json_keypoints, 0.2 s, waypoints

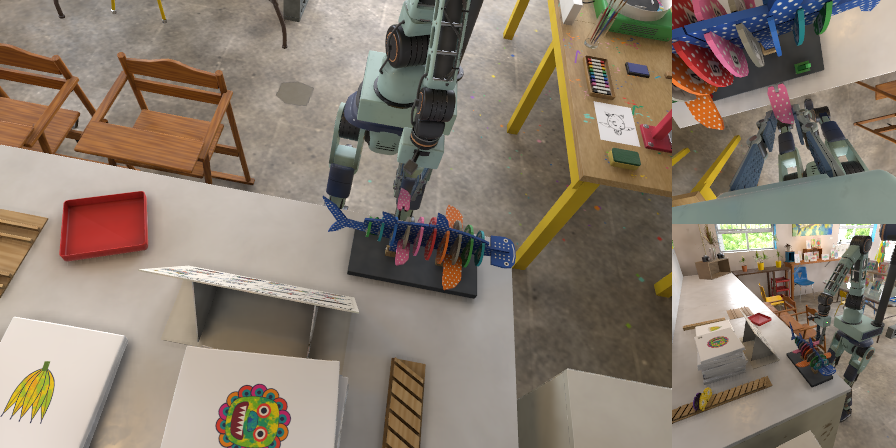R 349 52 138, 4 -1 -100, -2 -100 1, 29. Base. Camera 1120 -94 1100, -55 -1 -83, -15 98 9
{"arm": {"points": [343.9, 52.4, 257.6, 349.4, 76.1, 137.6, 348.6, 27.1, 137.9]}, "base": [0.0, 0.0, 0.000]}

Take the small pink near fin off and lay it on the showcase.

{"arm": {"points": [346.1, 15.2, 263.7, 350.5, 33.7, 143.7, 349.9, -4.7, 143.9]}, "base": [0.0, -0.3, 0.000]}
